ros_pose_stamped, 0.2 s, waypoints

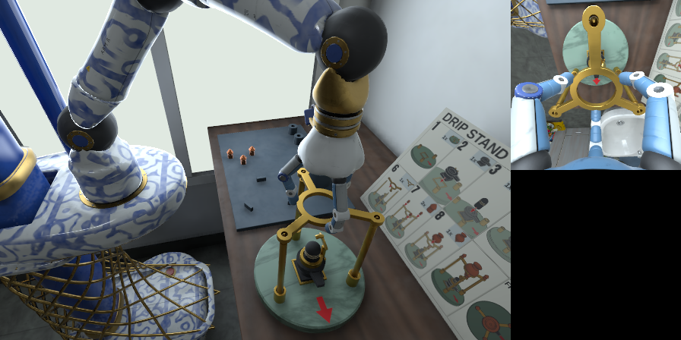R 477 -288 228, 1 -1 -100, 86 -52 1, 74, tips 0 -44 146, 39 23 146, -38 22 146. Base. Camera 311 -586 574, 14 75 -64, 98 -19 -1
pose: {position: {x: 0.4775, y: -0.2877, z: 0.2282}, orientation: {x: 0.871, y: 0.491, z: 0.003, w: 0.005}}
gripper: {position: 0.0736}
thumb: {thumb_x: 0.0000, thumb_y: -0.0445, thumb_z: 0.1462}
index: {index_x: 0.0393, index_y: 0.0231, index_z: 0.1463}
middle: {middle_x: -0.0384, middle_y: 0.0224, middle_z: 0.1462}
base: {forward: 0.0000, left: 0.0000, turn_left: 0.000}

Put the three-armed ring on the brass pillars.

pose: {position: {x: 0.4776, y: -0.2877, z: 0.2179}, orientation: {x: 0.871, y: 0.491, z: 0.004, w: 0.006}}
gripper: {position: 0.0588}
thumb: {thumb_x: 0.0000, thumb_y: -0.0274, thumb_z: 0.1422}
index: {index_x: 0.0164, index_y: 0.0098, index_z: 0.1403}
middle: {middle_x: -0.0162, middle_y: 0.0095, middle_z: 0.1401}
